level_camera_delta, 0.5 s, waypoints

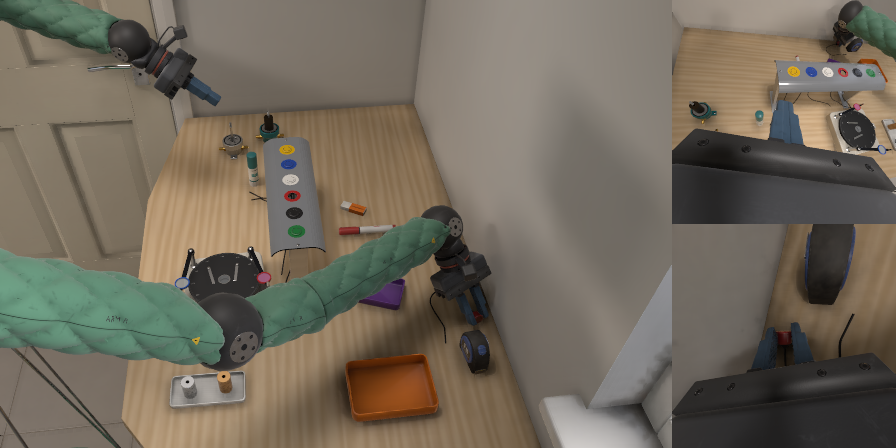R 304 1057 791, 42 80 -43, -83 15 -53, 21. L -260 797 1181, 80 59 -13, -15 0 -99, 0. Base. Camera 1078, 1 71 71, 100 -1 0

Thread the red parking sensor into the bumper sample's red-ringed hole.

R462500510500527500479 L500500500500499499500 B500500501
